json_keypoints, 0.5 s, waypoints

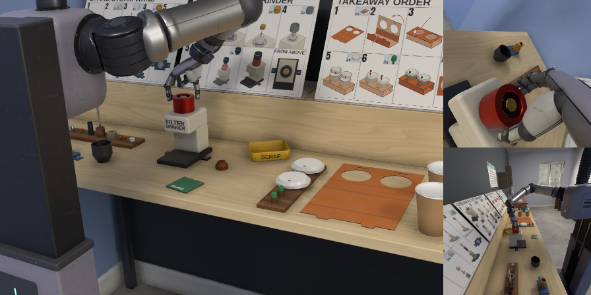R 475 -18 177, 0 0 -100, -30 95 0, 60, tips 3 3 103, 20 78 106, 4 74 105, -8 36 48. Base. Camera -826 -889 603, 81 47 -35, 49 -87 -5
{"arm": {"points": [475.1, -18.0, 296.6, 487.5, -56.2, 176.5, 463.5, 20.6, 176.6], "thumb": [3.1, 3.3, 103.5], "index": [19.8, 78.4, 105.7], "middle": [4.0, 74.3, 105.3], "ring": [-8.2, 35.8, 47.6]}, "base": [0.0, 0.0, 0.000]}

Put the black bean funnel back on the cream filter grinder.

{"arm": {"points": [475.4, -17.8, 296.9, 524.1, -23.1, 177.0, 427.2, -12.3, 176.8], "thumb": [12.7, -5.6, 104.9], "index": [19.9, 83.6, 105.5], "middle": [5.2, 84.6, 104.5], "ring": [-8.1, 34.0, 55.1]}, "base": [0.3, 0.3, 0.001]}
